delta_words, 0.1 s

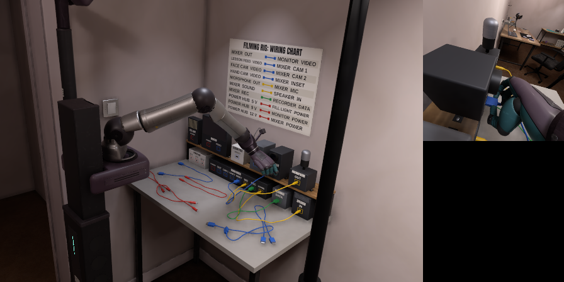R 313 703 1510, 34 91 25, 60 0 -80, 6, tips 15 33 106, 18 63 109, 6 45 63, -10 42 56, -20 38 54. Base. Camera 858, 2 34 94, 100 -5 0

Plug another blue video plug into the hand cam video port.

R left 2 down 1 near 2 tipaway 0 close 6t507525482i507471478m500500500r500500499l501500500 B500500500
